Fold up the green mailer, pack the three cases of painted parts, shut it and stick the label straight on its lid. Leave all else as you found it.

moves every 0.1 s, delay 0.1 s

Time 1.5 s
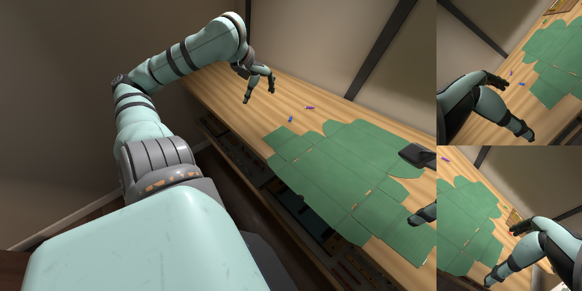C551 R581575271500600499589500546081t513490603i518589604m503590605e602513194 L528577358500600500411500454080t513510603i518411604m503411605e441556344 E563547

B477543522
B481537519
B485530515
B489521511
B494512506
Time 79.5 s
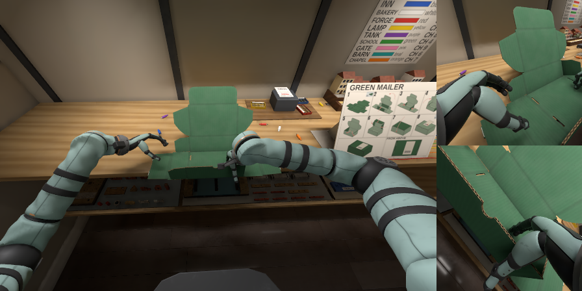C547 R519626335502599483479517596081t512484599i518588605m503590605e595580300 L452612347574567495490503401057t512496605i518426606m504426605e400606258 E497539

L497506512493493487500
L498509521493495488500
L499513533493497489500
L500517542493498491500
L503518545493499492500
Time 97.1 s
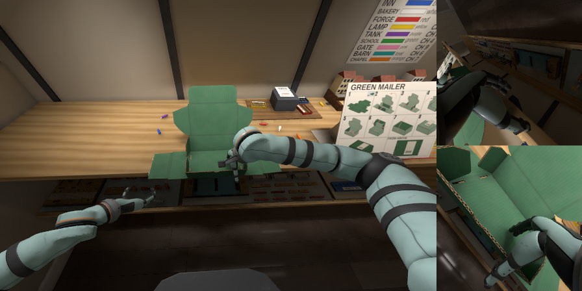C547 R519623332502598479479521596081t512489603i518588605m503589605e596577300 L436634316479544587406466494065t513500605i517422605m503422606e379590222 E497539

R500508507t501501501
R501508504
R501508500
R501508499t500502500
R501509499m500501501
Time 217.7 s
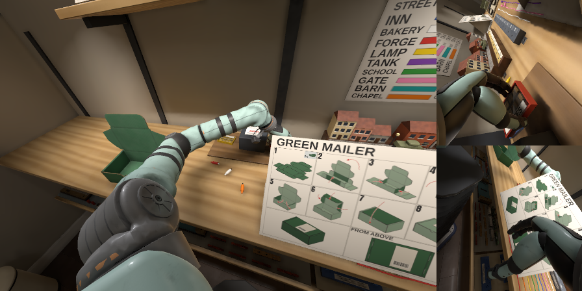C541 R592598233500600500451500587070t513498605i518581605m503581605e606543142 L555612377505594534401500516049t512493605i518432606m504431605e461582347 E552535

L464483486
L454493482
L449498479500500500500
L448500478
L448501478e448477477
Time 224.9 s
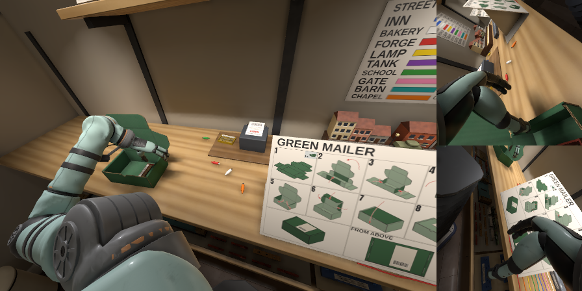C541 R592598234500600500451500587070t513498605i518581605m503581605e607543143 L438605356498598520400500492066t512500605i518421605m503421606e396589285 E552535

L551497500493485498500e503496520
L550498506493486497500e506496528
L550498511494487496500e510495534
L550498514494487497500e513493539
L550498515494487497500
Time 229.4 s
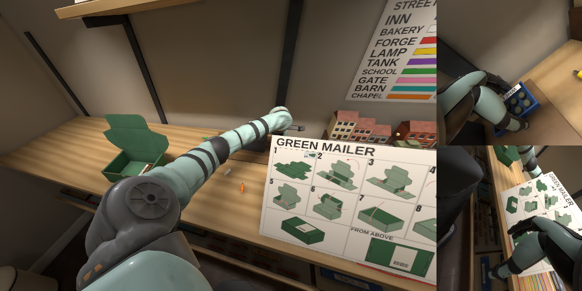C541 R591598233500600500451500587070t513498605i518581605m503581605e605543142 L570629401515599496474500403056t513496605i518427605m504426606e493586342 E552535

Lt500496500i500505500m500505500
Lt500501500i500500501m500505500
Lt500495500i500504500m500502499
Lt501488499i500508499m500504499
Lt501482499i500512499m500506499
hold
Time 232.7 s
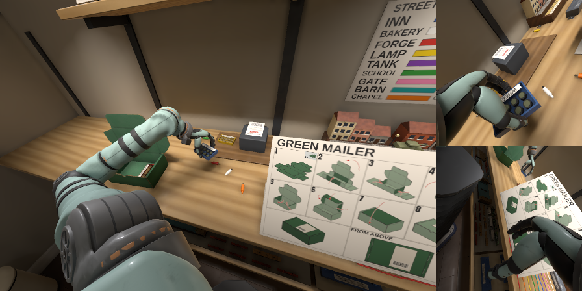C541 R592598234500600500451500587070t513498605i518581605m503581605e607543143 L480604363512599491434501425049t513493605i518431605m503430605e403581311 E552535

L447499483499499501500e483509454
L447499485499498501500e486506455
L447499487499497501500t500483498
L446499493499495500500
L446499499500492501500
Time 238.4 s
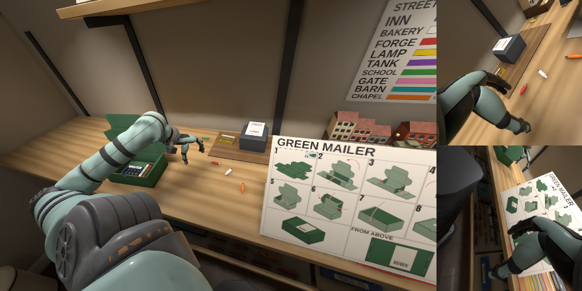C541 R592598234500600500451500587070t513498605i518581605m503581605e606543143 L476604360505600495434499425066t513500605i518421605m503421605e401581308 E552535

L536498534501493499500
L532498539501492499500
L530498542501491499500
L525498545501491499500e532485534
L520497547502491500500e530490528
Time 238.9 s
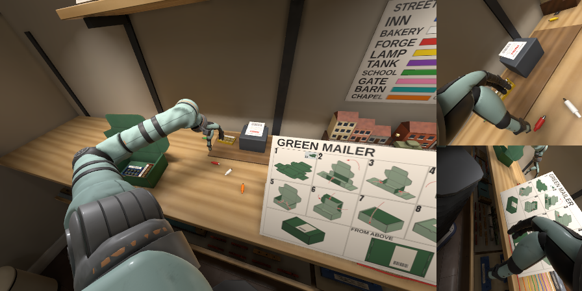C541 R592598234500600500451500587070t513498605i518581605m503581605e606543142 L493605378505600495444499417066t513500605i518421605m503421605e413572326 E552535

L515497549502493500500e530495524
L511497551502494499500e532501522
L508498552502494499500e535509520
L506498548501495499500
L504498529
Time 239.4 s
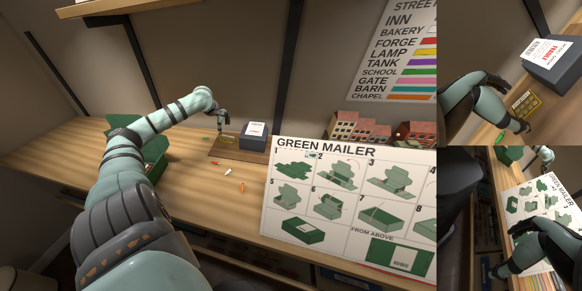C541 R592598233500600500451500587070t513498605i518581605m503581605e606543142 L501604405506600496455499411066t513500605i518421605m503421605e430570340 E552535

L501498509502499500500
hold
L499498499
L500502499m500499500
L500518499
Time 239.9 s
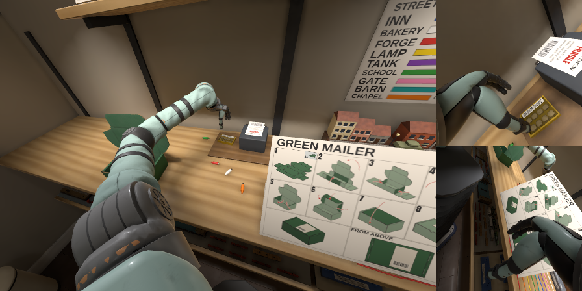C541 R592598233500600500451500587070t513498605i518581605m503581605e606543142 L502605413506600497457500410066t513500605i518421605m503421605e436573342 E552535

L500534499
L500539498500501500500
L500538498
L500533498
L499527499
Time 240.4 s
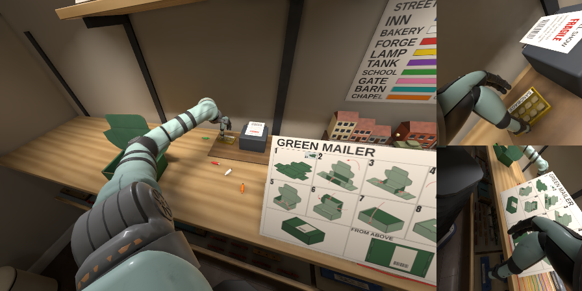C541 R592598233500600500451500587070t513498605i518581605m503581605e606543142 L502622412506600497456500410067t513500605i518421605m503421605e437581340 E552535

L499515499
L500504498
hold
Lt500498500i500503500m500503500
Lt500496500i500505500m501505500
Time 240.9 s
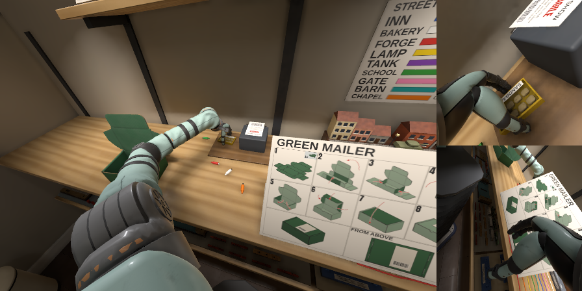C541 R592598233500600500451500587070t513498605i518581605m503581605e606543142 L502629412506600497456500410067t513500605i518421605m503420605e438585339 E552535

Lt500496500i500505500
Lt500496500i500505500m500505500
L499499499t500496500i500505500m500505500
Lt500496500i500505500m500505500
Lt500496500i500505500m500505500
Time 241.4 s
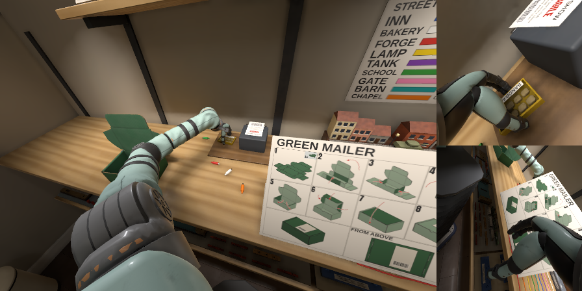C541 R592598233500600500451500587070t513498605i518581605m503581605e606543142 L502629412506600497456500410056t513495605i518429605m503423605e437585339 E552535

Lt500501500i500501500m500505500
Lm500505500
Lm500505500
Lm500505500
Lm500505500
Lm500505500
Lm500505500
hold
Lm500505500
hold
Lm500505500
Lt500499500i500501500m500501500
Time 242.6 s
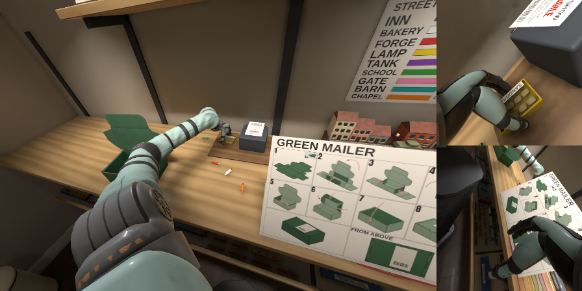C541 R592598233500600500451500587070t513498605i518581605m503581605e606543142 L502629412506600497456500410053t513496605i518430605m503431605e437585339 E552535

Lt500492500i500505500m500502500
Lt501486499i500509499m500504499
Lt501482499i500511499m500506499
Lt501484499
Lt501483499i499512499m500508499
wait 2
L499482497
L498465495
L498455493
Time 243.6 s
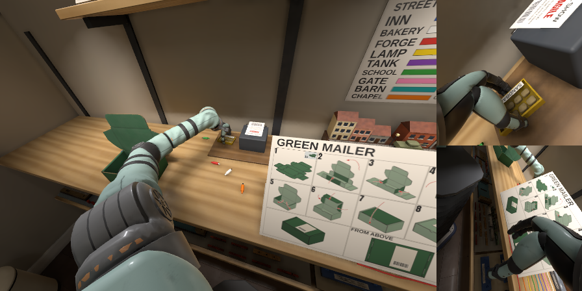C541 R592598233500600500451500587070t513498605i518581605m503581605e606543142 L502625412506600497456500410049t513494605i517432605m503432605e435581339 E552535

L498453490
L497460482500501500500
L495470472500503500500
L494482462499504500500e475484488
L492491454499504500500e473490484
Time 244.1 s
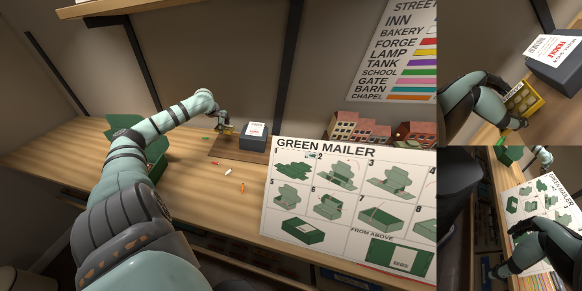C541 R592598233500600500451500587070t513498605i518581605m503581605e606543142 L500605402506600498454501411049t513494605i517432605m503432605e426568337 E552535

L488496450499506500500e472499480
L484499449499508500500
L478500451499509500500
L472499454499509500500
L468499457499509500500
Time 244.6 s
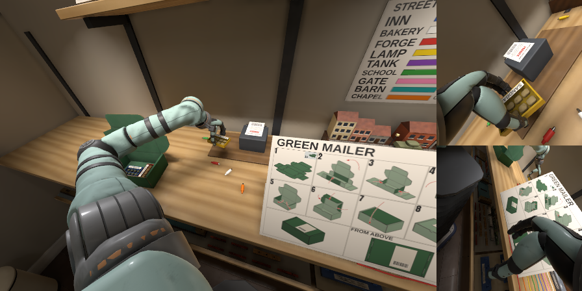C541 R592598233500600500451500587070t513498605i518581605m503581605e606543142 L493604378506600497444501417049t513494605i517432605m503432605e412571326 E552535

L465499460499509500500t500482498
L461499466499507500500e476516455
L457499472499504501500e478513453
L452499480e482510453
L448499487499499500500e486509453
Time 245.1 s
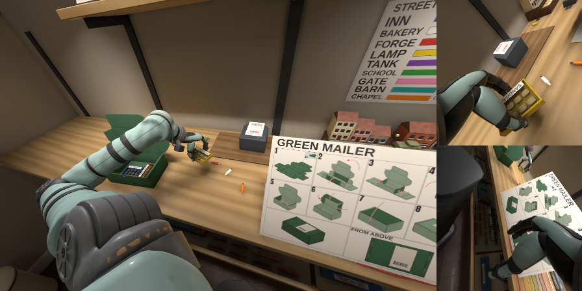C541 R592598234500600500451500587070t513498605i518581605m503581605e606543143 L471604358505600497433501425049t513494605i517432605m503432605e396582296 E552535

L446499491499497500500e489505456
L446499495499495501500e491501461
L447499501499493501500e495501470
L447500506500491500500
L447500510500489500500
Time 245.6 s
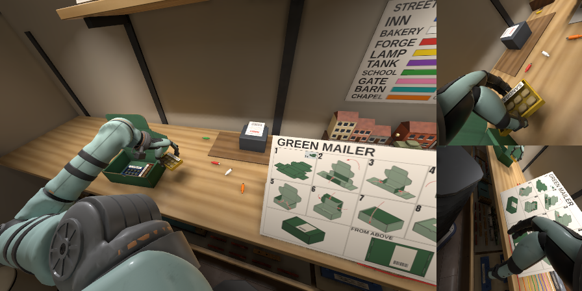C541 R592598234500600500451500587070t513498605i518581605m503581605e607543143 L446604355506600496439500421049t513494605i517432605m503432605e393584280 E552535

L448500513500487501500
L448500514500486501500
L447500514500486501500e500500498
L447499514500487501500e500500502
L448499514500487501500e500500503
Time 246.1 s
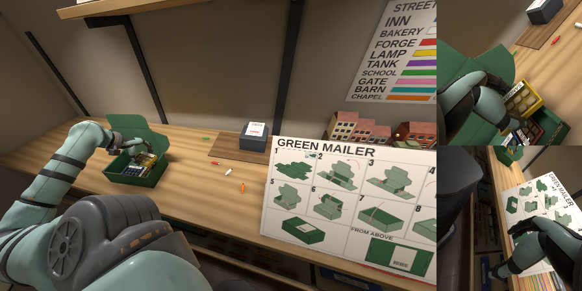C541 R592598234500600500451500587070t513498605i518581605m503581605e607543143 L415605362507600497460500408049t512494605i517432605m503432605e393583275 E552535

L448500513500486501500
L452500512501487501500
L470499507501492501500
L489499502
hold
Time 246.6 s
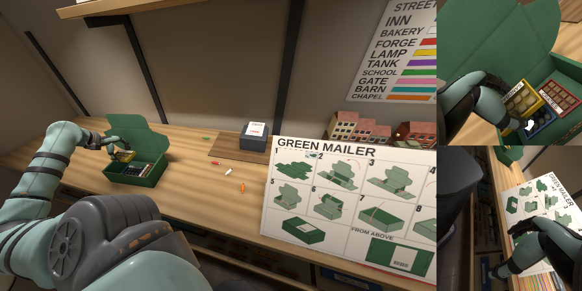C541 R592598234500600500451500587070t513498605i518581605m503581605e607543143 L394605368507600498478500402049t512494605i517432605m503432605e392582278 E552535

hold
L499516500
L499533500
L499536499
L499532499e510522499
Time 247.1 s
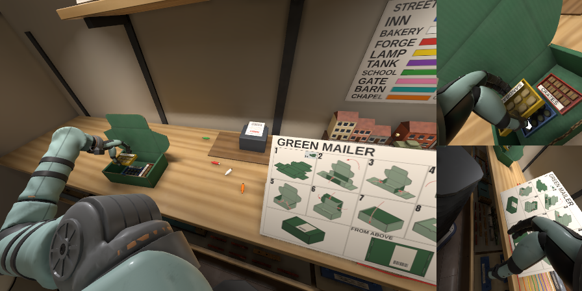C541 R592598234500600500451500587070t513498605i518581605m503581605e607543143 L393615368507600499478500402049t512494605i517432605m503432605e395589277 E552535

L500527499e510520500
L501522499t500487499i500508499m500505499
L500512499t500496500i500503500m500502500
Lt500501500i500499500m500499500
Lt500501500i500498500m500498500
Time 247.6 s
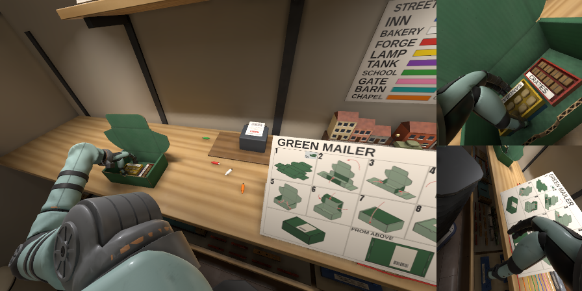C541 R592598234500600500451500587070t513498605i518581605m503581605e607543143 L393627368507600499479500402049t512494605i517432605m503432605e398595277 E552535

Lt500501500i500498500m500498500
Lt500502500i500497500m500497500
Lt500505500i500493500m500493500
hold
Lt500501500
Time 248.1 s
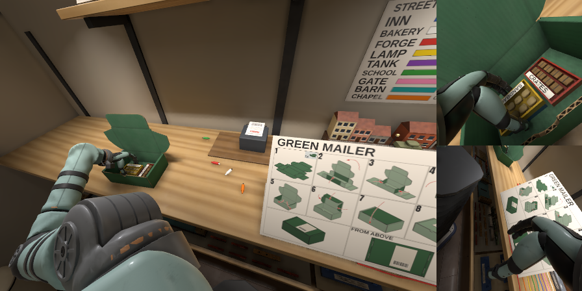C541 R592598234500600500451500587070t513498605i518581605m503581605e607543143 L393627368507600499479500402062t512500605i517425606m503425605e398595277 E552535

hold
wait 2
L500479499
L499460499500501500500t500503500i500496500m500496500
L498460499500504500500
L497468499500508500500
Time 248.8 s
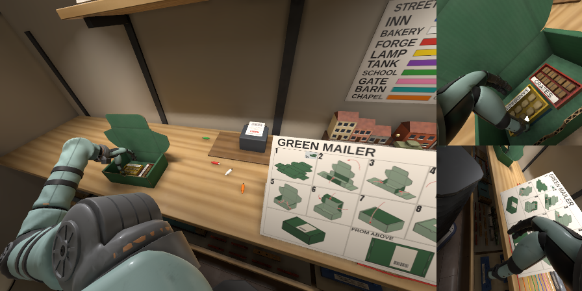C541 R592598234500600500451500587070t513498605i518581605m503581605e607543143 L393618368506600499478500402064t512499605i517423606m503423605e396590277 E552535

L496478499501513500500
L494485500501516501500e499493510
L492490500501517501500e500495513
L492492500501517501500
L493492499501518501500
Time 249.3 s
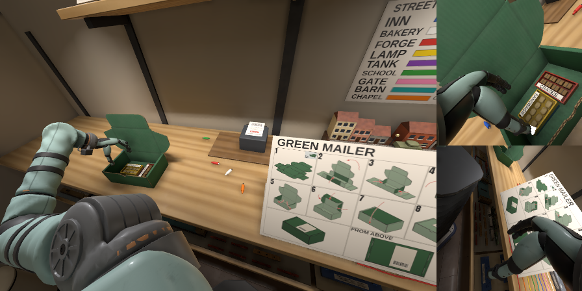C541 R592598234500600500451500587070t513498605i518581605m503581605e607543143 L389607368505600499452501412069t512502605i517420606m503420605e393582283 E552535

L493491499501518501500
L493492499501518502500
L493492499501518502500
L493492499500518501500
L493492499500518501500
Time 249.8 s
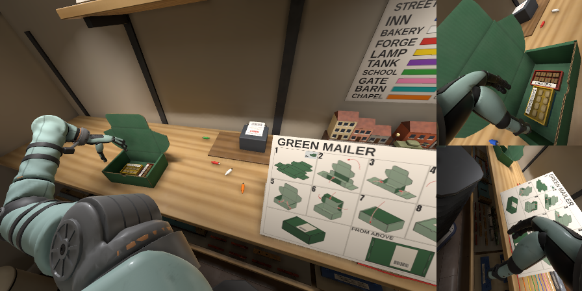C541 R592598234500600500451500587070t513498605i518581605m503581605e607543143 L386604368502600500427501431069t512502605i517420606m503420605e393577290 E552535

L493492499501518502500
L493492499501517502500
L496495499501510501500
L499497499500503500500
hold
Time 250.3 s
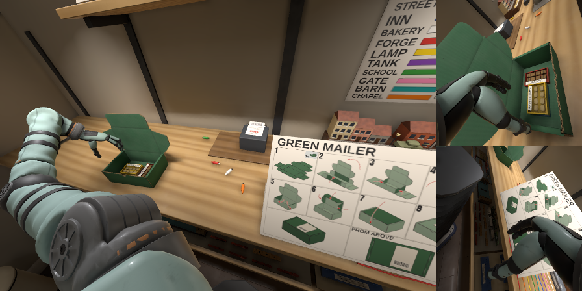C541 R592598233500600500451500587070t513498605i518581605m503581605e607543142 L382601368501600501410501456069t512502605i517420606m503420605e394570298 E552535

hold
hold
L501498499
L503498499 B500501501
L504498499 B499502502
L505499499500501500500 B499503503
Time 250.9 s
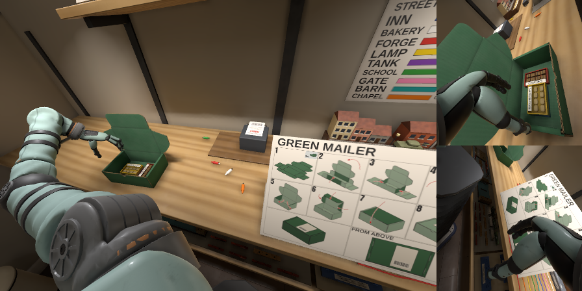C541 R592598234500600500451500587070t513498605i518581605m503581605e607543143 L383601368500600500410500456069t512502605i517420606m503420605e394570299 E552535

L506499499 B498504503
L508499500500501500500 B498505504
L510499499500501500500 B498506505
L512498499500501500500 B498506505
L513498500500501500500 B497507506
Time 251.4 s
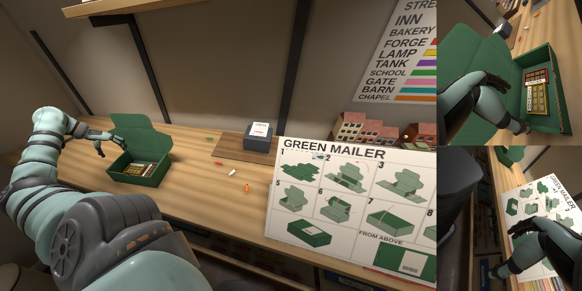C541 R592598234500600500451500587070t513498605i518581605m503581605e606543143 L388601368500600500409500458069t512502605i517420606m503420605e393572296 E552535

L514498500500501500500 B497508507
L515499499500502499500 B496509507
L516499499500502499500 B496510508
L517498499 B496510509
L519498500500502500500 B496511509
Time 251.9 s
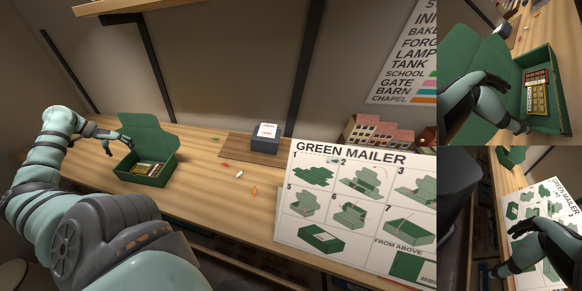C541 R592598234500600500451500587070t513498605i518581605m503581605e606543143 L395601368500600500408500460069t512502605i517420606m503420605e394573295 E552535

L521498499e502508500 B496511509
L522499499500502499500e502508499 B495512510
L522499499500503499500e502507499 B495513511
L523498498e501505499 B495513511
L524498499500502500500 B495513512
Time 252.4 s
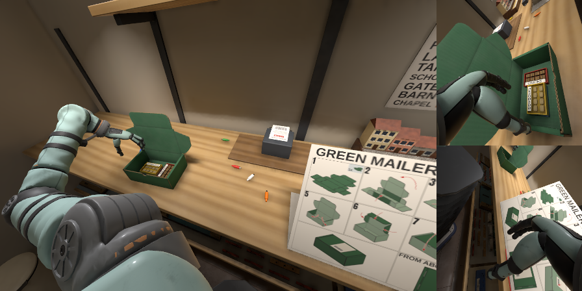C541 R592598234500600500451500587070t513498605i518581605m503581605e607543143 L407601369500600500407500464069t512502605i517420606m503420605e394577295 E552535

L525498498500503500500 B494514512
L525499497500503499500 B494515512
L525498497501502499500 B494515512
L526499497500502499500 B494515513
L527498497500503499500 B494515513
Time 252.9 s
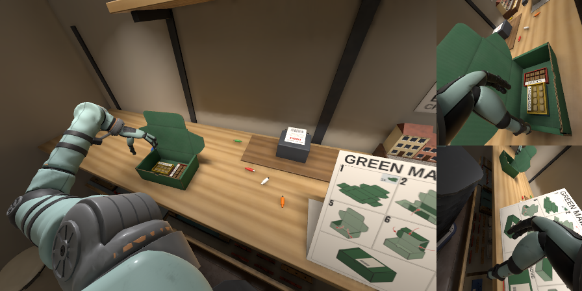C541 R592598234500600500451500587070t513498605i518581605m503581605e607543143 L421601368500600500405500468069t512502605i517420606m503420605e395579295 E552535

L528498496500503499500 B494515513
L528498496500503500500 B494516514
L528498496500503500500 B494516514
L528499496500503499500 B493516513
L527498495500502499500 B493516513
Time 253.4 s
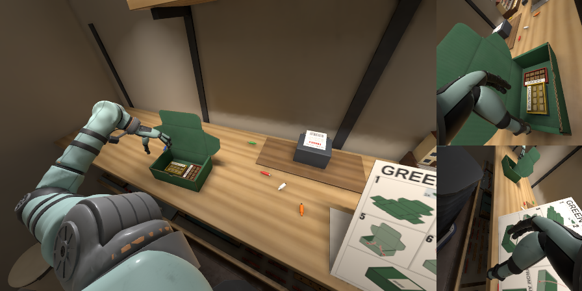C541 R592598234500600500451500587070t513498605i518581605m503581605e607543143 L436601367499600500404499473069t512502605i517420606m503420605e396580297 E552535

L527498494500502500500 B494516514
L527498494500503499500e505505508 B494516514
L527498495500503499500 B494515513
L527498495500503500500 B494515513
L527498494500503500500 B494515513
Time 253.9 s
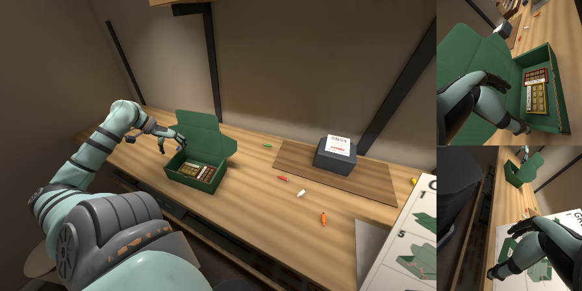C541 R592598234500600500451500587070t513498605i518581605m503581605e606543144 L453601364500600500402500478069t512502605i517420606m503420605e397581302 E552535

L526498493500502499500 B494515512
L524498493500502499500 B494515512
L524499494500502499500 B494515512
L524499494500502499500 B494514512
L523498494501503500500 B495513512
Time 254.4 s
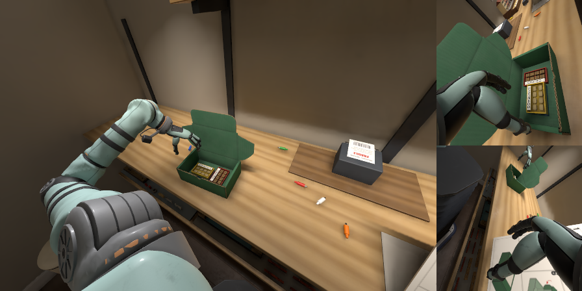C541 R592598234500600500451500587070t513498605i518581605m503581605e606543143 L468601361500600500402500482069t512502605i517420606m503420605e400580308 E552535

L522498493 B495513511
L521498493500502500500e507502510 B495513510
L520498493500502499500e507502510 B495512510
L518498494500502499500e507500510 B496511510
L518498493500502499500e507498510 B496510509
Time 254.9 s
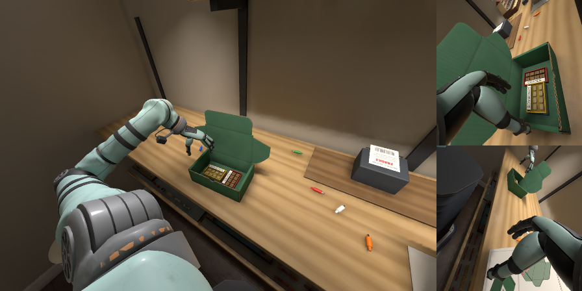C541 R592598233500600500451500587070t513498605i518581605m503581605e606543142 L478601359500600500401500486069t512502605i517420606m503420605e404580312 E552535

L518498494500502499500 B496510508
L515499494 B496510508
L513498494500501500500 B497509507
L512498495500501500500 B497507507
L512498496500501500500 B497507506
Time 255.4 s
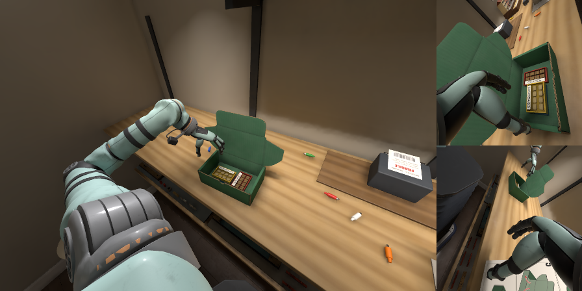C541 R592598234500600500451500587070t513498605i518581605m503581605e607543143 L488601356500600500401500489069t512502605i517420606m503420605e407578318 E552535

L511498495 B497506505
L508498496500501499500 B498505504
L507498496 B499505504
L506499497500501500500 B499504503
L504499498 B499503503
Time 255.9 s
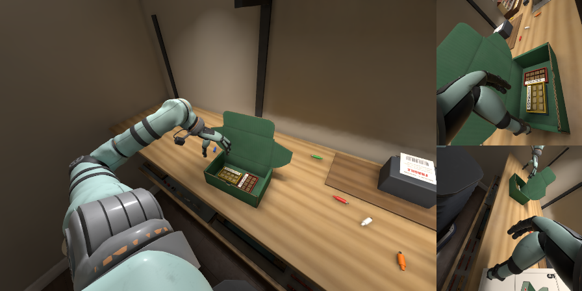C541 R592598234500600500451500587070t513498605i518581605m503581605e607543143 L493601355500600500400500491069t512502605i517420606m503420605e409577321 E552535

L503498498
hold
hold
L500498498
hold
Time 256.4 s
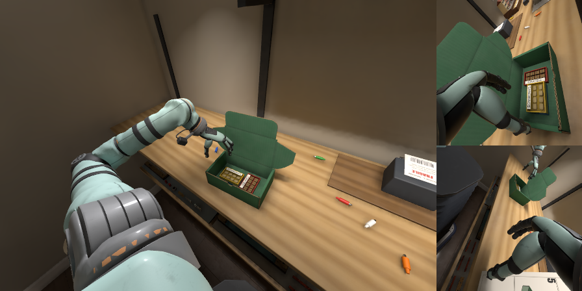C541 R592598234500600500451500587070t513498605i518581605m503581605e606543143 L495601354500600500400500491069t512502605i517420606m503420605e410577322 E552535

hold
E498500
E484501
E457503
E424506
E394508
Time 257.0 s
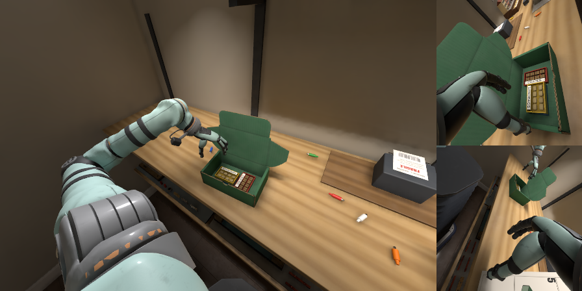C541 R592598239500600500446500584070t513498605i518581605m503581605e612543149 L487601353500600500401500485069t512502605i517420606m503420605e404576315 E548536

E374509
E369509
E380508
E406506
E441504
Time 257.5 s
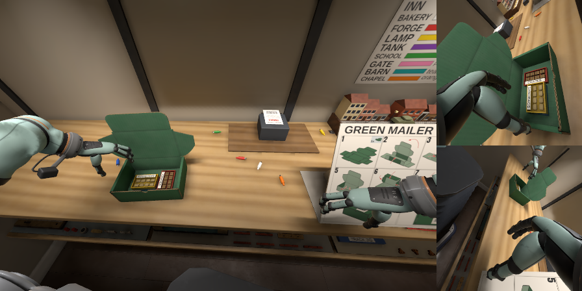C546 R569596288500600500407500536070t513498605i518581605m503581605e639541227 L417598318500600500429500429069t512502605i517420606m503420605e373574239 E512538

hold
hold
hold
hold
hold
